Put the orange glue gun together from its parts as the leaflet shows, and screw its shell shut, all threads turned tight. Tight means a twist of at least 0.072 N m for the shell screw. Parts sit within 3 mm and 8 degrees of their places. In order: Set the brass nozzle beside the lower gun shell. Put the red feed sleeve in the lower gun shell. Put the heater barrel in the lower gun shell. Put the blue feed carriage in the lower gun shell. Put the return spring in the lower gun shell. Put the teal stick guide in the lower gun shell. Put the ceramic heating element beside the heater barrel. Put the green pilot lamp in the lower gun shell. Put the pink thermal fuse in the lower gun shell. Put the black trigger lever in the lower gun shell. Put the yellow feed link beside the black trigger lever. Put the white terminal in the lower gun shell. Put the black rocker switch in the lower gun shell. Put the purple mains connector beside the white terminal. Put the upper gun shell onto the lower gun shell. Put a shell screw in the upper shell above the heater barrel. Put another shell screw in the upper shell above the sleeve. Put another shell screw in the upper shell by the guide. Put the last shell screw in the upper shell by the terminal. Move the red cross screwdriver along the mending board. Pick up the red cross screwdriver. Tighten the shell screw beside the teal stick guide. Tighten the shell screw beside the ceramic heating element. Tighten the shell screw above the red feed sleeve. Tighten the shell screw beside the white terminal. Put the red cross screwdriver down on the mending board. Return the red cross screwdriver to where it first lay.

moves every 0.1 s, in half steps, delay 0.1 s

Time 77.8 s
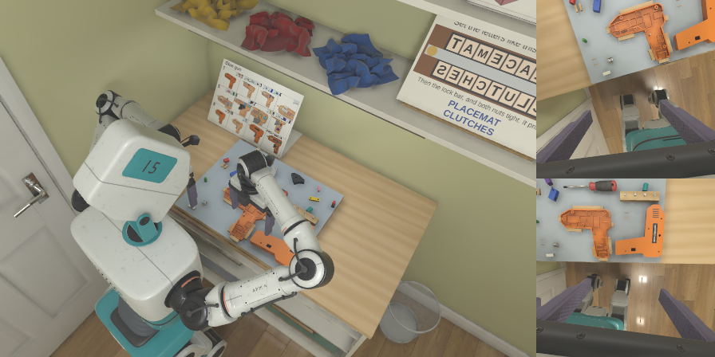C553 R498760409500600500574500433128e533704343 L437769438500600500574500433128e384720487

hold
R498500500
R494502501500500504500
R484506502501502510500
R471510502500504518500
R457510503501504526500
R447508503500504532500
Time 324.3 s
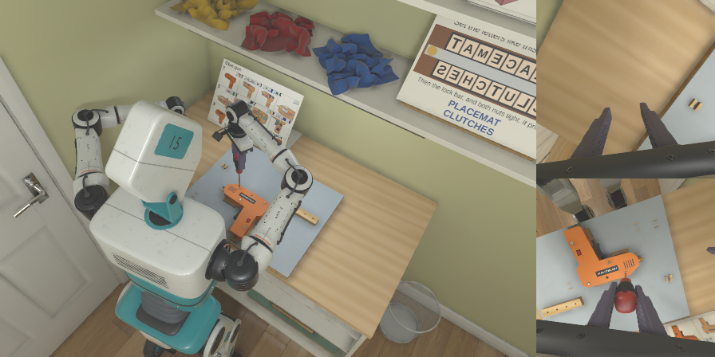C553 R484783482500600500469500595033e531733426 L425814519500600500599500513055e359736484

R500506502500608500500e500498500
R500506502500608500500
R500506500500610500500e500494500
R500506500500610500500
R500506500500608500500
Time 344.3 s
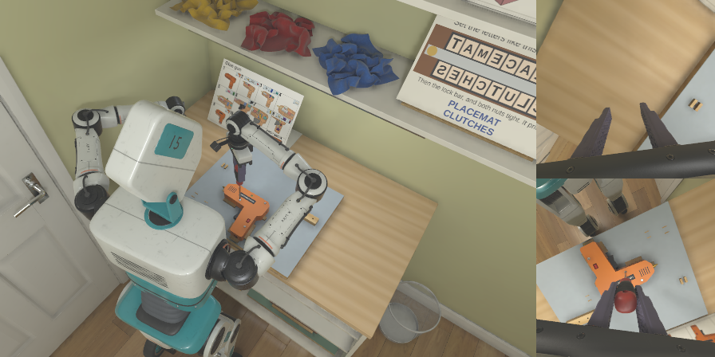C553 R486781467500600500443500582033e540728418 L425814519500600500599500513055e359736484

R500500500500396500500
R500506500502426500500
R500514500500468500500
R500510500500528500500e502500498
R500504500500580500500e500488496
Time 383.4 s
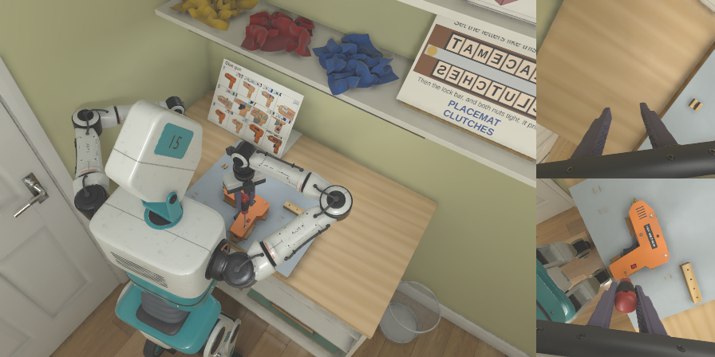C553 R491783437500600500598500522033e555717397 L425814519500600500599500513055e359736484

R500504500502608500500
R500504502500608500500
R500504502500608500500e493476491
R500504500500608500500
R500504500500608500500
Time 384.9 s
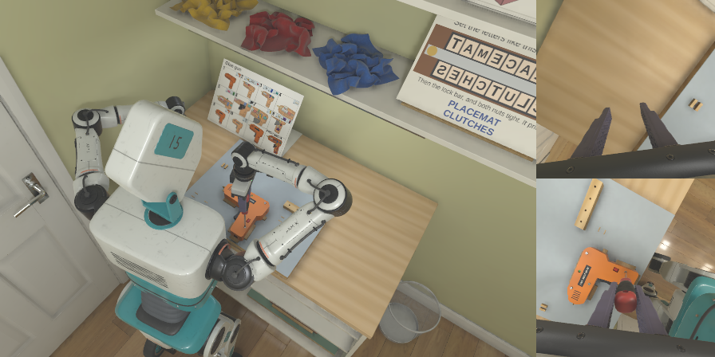C553 R491783437500600500477500403033e550703391 L425814519500600500599500513055e359736484

R500490500500432500500
R500494500500406500500e509520507
R500498500500392500500
R500500500500390500500
R500500500500390500500e509524511
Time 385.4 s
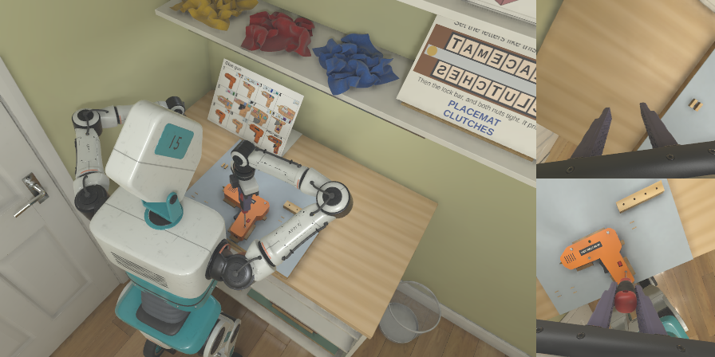C553 R491781437500600500558500418033e552709393 L425814519500600500599500513055e359736484

R502500500500390500500
R500500500500390500500
R500500500500390500500e505522509
R500500500500390500500
R500500500500390500500
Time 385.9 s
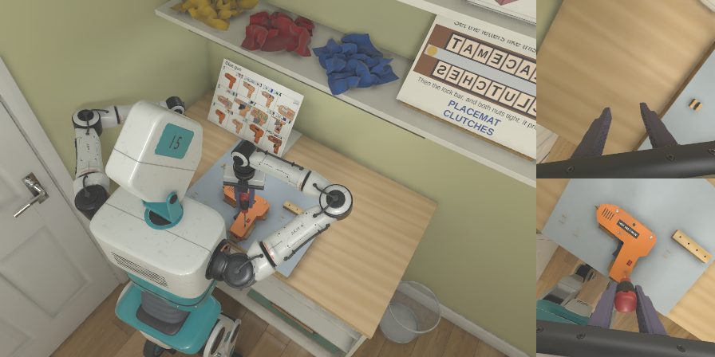C553 R491781437500600500600500508033e554715396 L425814519500600500599500513055e359736484

R500500500500390500500e505522511
R500500500500390500500
R500500500500390500500
R500500500502388500500e503520504
R500500500502388500500
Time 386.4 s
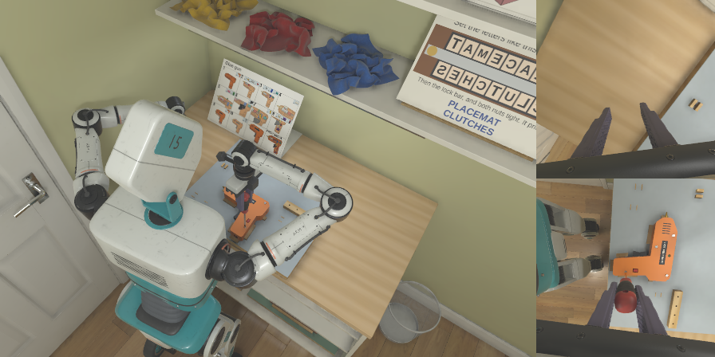C553 R491782437500600500543500590033e556722398 L425814519500600500599500513055e359736484

R500500500500390500500
R500500500500390500500e499518510
R500500500500390500500
R500500500500390500500
R500500500500390500500
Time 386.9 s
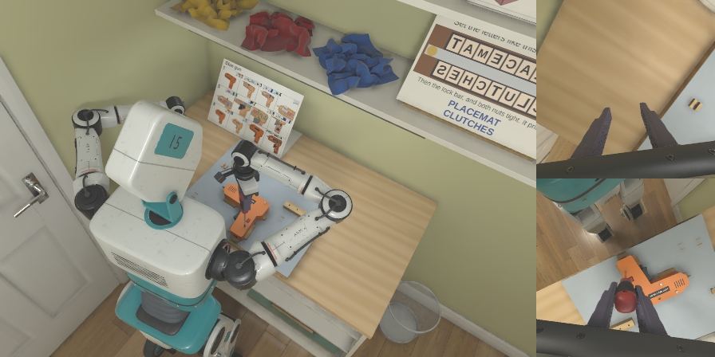C553 R491782437500600500444500583033e556728401 L425814519500600500599500513055e359736484

R500500500502390500500e499518506
R500500500502396500500
R500508500500426500500
R500514500
R500510500500530500500
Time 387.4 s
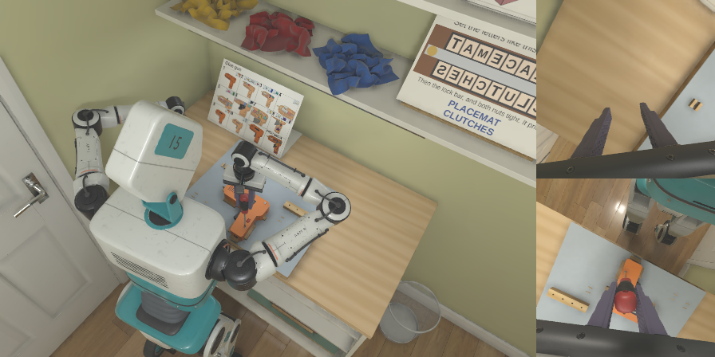C553 R491783437500600500403500524033e556733402 L425814519500600500599500513055e359736484

R500504500500580500500e501484494
R500504500500602500500
R500504500500608500500
R500504500500610500500e501482492
R500504500500610500500
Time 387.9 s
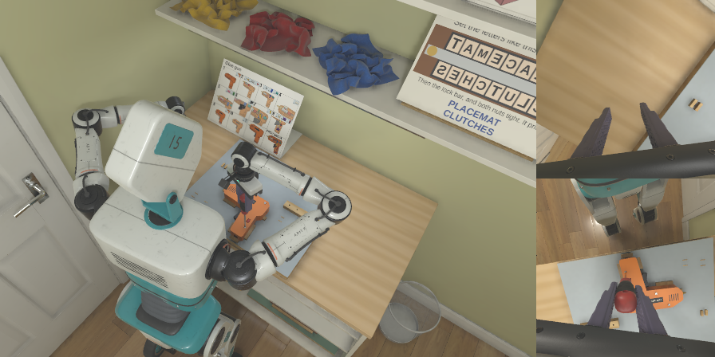C553 R491783437500600500456500590033e556728401 L425814519500600500599500513055e359736484

R500504500500610500500
R500504500500608500500e499478492
R500504500500608500500
R500504500500610500500
R500504500500610500500e497478492
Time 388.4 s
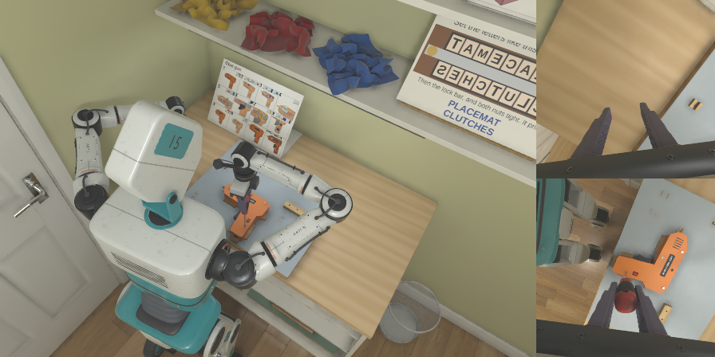C553 R491783437500600500552500585033e556723399 L425814519500600500599500513055e359736484

R500504500500610500500
R500504500502610500500
R500504500502608500500e495478491
R500504502500608500500
R500504502500610500500
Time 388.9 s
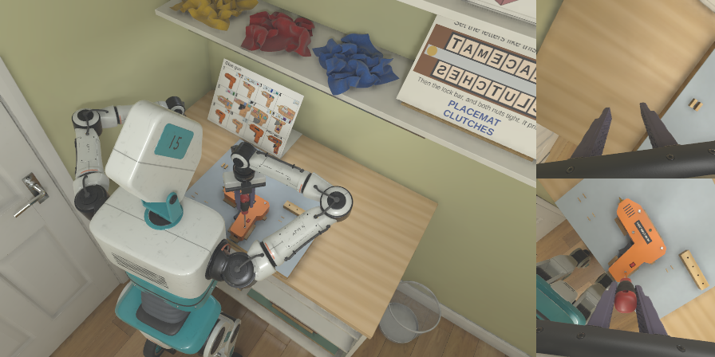C553 R491783436500600500600500502033e555717397 L425814519500600500599500513055e359736484

R500504502500610500500e493474491
R500504500502608500500
R500504500502608500500
R500504500500610500500
R500504502500610500500e489472491
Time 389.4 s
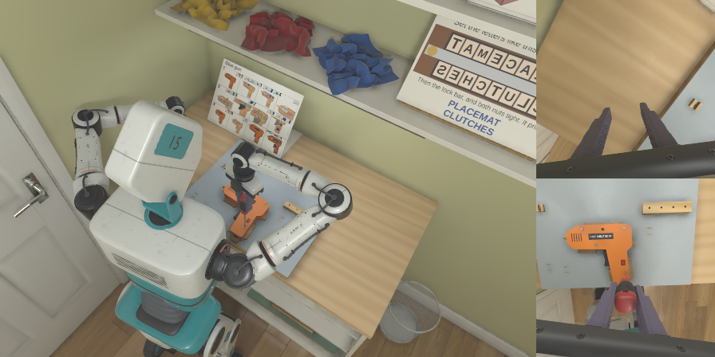C553 R491783437500600500556500417033e553711394 L425814519500600500599500513055e359736484

R500504500500610500500
R500504500500610500500
R500504500500602500500e489474491
R500504500500564500500
R500504500500524500500
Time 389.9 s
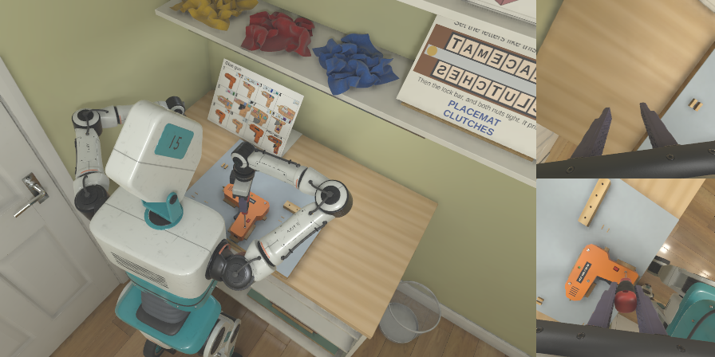C553 R491783437500600500473500404033e551704392 L425814519500600500599500513055e359736484

hold
hold
R500496500500486500500
R500490500500464500500
R500490500500432500500
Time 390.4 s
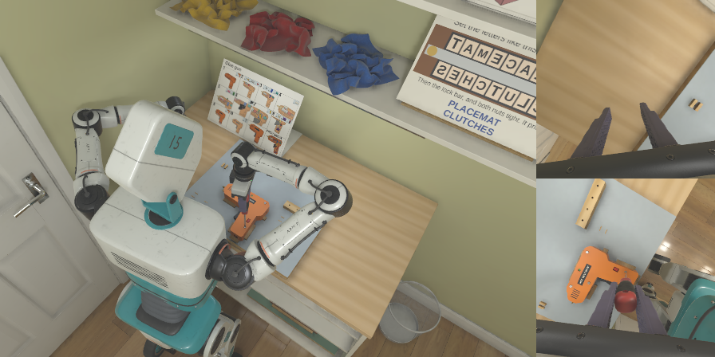C553 R491782437500600500483500401033e551705392 L425814519500600500599500513055e359736484

R502494500500406500500
R500498500500394500500e509522509
R500500500500390500500
R500500500500390500500
R500500500500390500500e507524509
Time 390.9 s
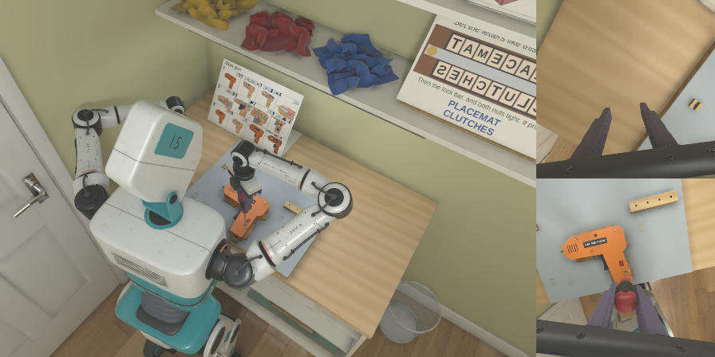C553 R491782437500600500572500430033e554712395 L425814519500600500599500513055e359736484

R500500500500390500500
R500500500500390500500
R500500500500390500500e503522510
R500500500500390500500
R500500500500388500500
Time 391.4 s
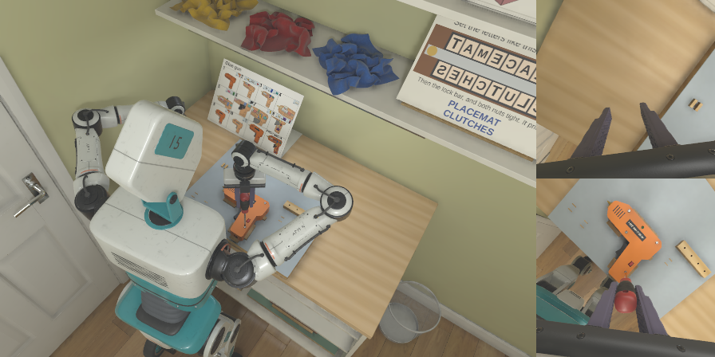C553 R491782437500600500596500526033e555718397 L425814519500600500599500513055e359736484

R500500500500388498500e503518508
R500500500500390498500
R498500500500390500500
R500500500500390500500
R502500500500390500500e503518504
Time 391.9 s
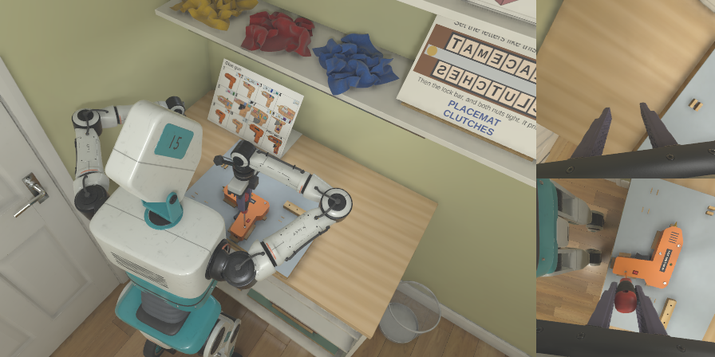C553 R491782437500600500526500597033e556725400 L425814519500600500599500513055e359736484

R500500500500390500500
R498500500500390500500
R500500500500390500500e501520506
R500500500500390500500
R500500500500390500500
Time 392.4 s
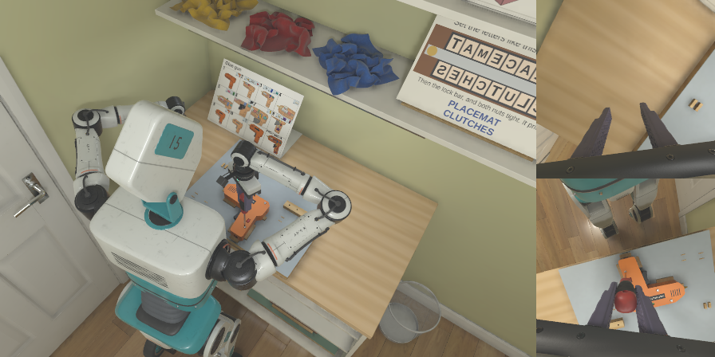C553 R491782437500600500430500571033e556730402 L425814519500600500599500513055e359736484

R500502500500394500500e502500498
R500508500500426500500e503486492
R500512500500470500500
R500510500500530500500
R500504500500580502500
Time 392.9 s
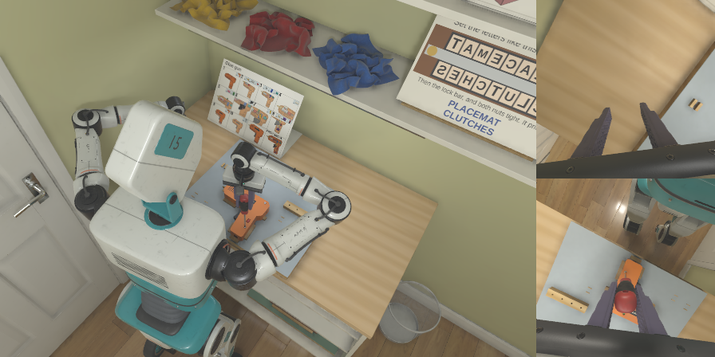C553 R491783437500600500406500535033e556730401 L425814519500600500599500513055e359736484

R500504500500604502500e501482490
R500504500500610500500
R498504500500612500500
R500504500500612500500
R500504500500610500500e499478492
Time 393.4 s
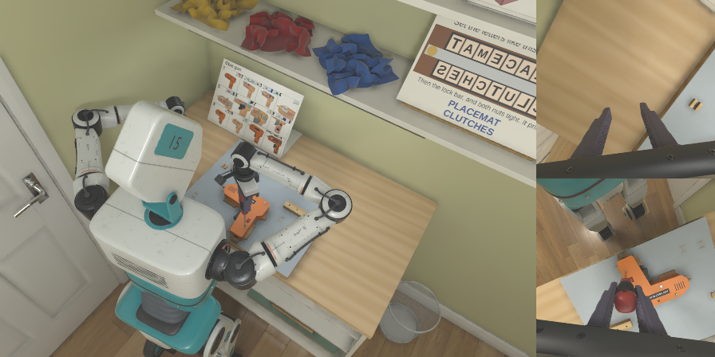C553 R491783437500600500478500598033e556725400 L425814519500600500599500513055e359736484

R500504500500610500500
R500504500500612500500
R500504500500612500500e497476490
R500504500500610500500
R500504500500610500500e499490496
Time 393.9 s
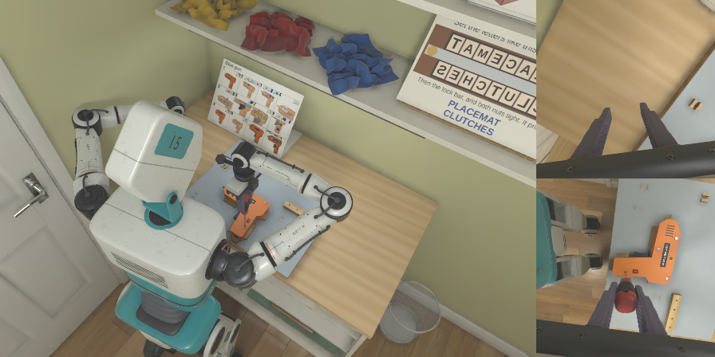C553 R491783437500600500572500569033e555719397 L425814519500600500599500513055e359736484

R500504500500610500500
R500504502500604500500
R500504502500566500500
R500504500502526500500
hold
